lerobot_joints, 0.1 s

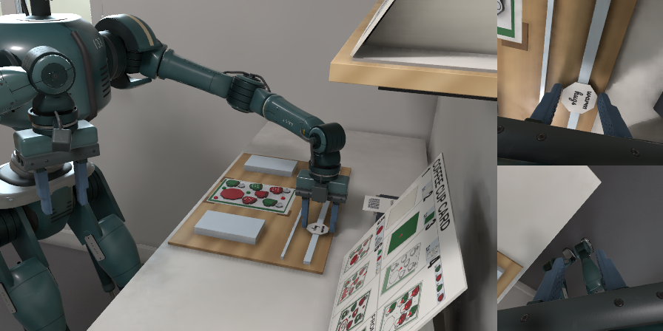R joints 79 61 -62 126 -83 108 -95, 350 -241 220, -1 0 -100, -34 -94 1, 45. L joints 70 28 -73 57 -109 86 -49, 593 241 28, 0 0 -100, 97 25 0, 52. Torso joints 381. Base. Camera 952 -687 588, -47 79 -39, 85 52 3
{"right_j1.pos": 79.1, "right_j2.pos": 60.8, "right_j3.pos": -62.2, "right_j4.pos": 126.5, "right_j5.pos": -82.7, "right_j6.pos": 108.2, "right_j7.pos": -94.7, "right_grip.pos": 41, "left_j1.pos": 69.7, "left_j2.pos": 28.0, "left_j3.pos": -72.8, "left_j4.pos": 56.6, "left_j5.pos": -108.8, "left_j6.pos": 86.1, "left_j7.pos": -49.2, "left_grip.pos": 48, "t1.pos": 380.6, "forward.pos": 0.0, "left.pos": 0.0, "turn_left.pos": 0.0}

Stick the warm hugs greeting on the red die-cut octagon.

{"right_j1.pos": 79.1, "right_j2.pos": 60.8, "right_j3.pos": -62.2, "right_j4.pos": 126.4, "right_j5.pos": -82.7, "right_j6.pos": 108.2, "right_j7.pos": -94.7, "right_grip.pos": 41, "left_j1.pos": 69.7, "left_j2.pos": 28.0, "left_j3.pos": -72.8, "left_j4.pos": 56.6, "left_j5.pos": -108.8, "left_j6.pos": 86.1, "left_j7.pos": -49.2, "left_grip.pos": 37, "t1.pos": 380.6, "forward.pos": 0.0, "left.pos": 0.0, "turn_left.pos": 0.0}
